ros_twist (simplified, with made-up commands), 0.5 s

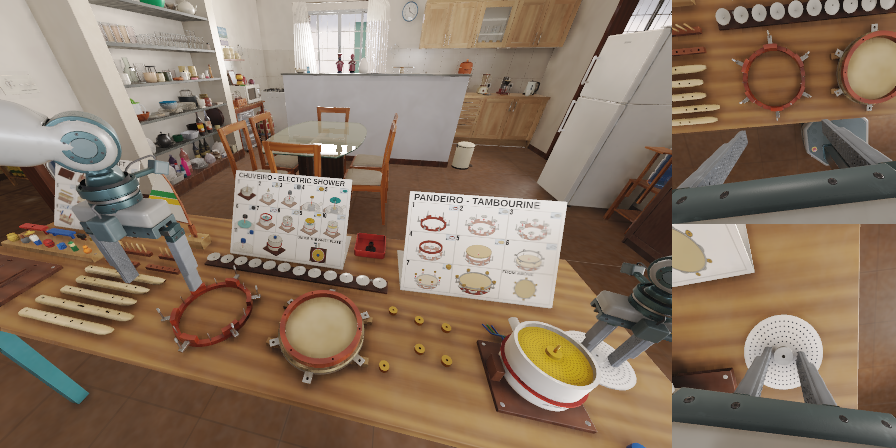R 532 -547 19, 0 0 -100, -32 -95 0, 44. L 419 396 237, 0 0 -100, 0 -100 0, 128. Base. Camera 142 13 582, 82 13 -55, 15 -99 0

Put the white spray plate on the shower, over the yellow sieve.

right_twist: {linear: {x: 0.000, y: -0.001, z: 0.000}, angular: {x: 0.00, y: 0.00, z: 0.00}}
right_gripper: {position: 0.000}
left_twist: {linear: {x: 0.000, y: 0.000, z: 0.000}, angular: {x: 0.00, y: 0.00, z: 0.00}}
left_gripper: {position: 0.128}
cmd_vel: {linear: {x: 0.000, y: 0.000}, angular: {z: 0.000}}
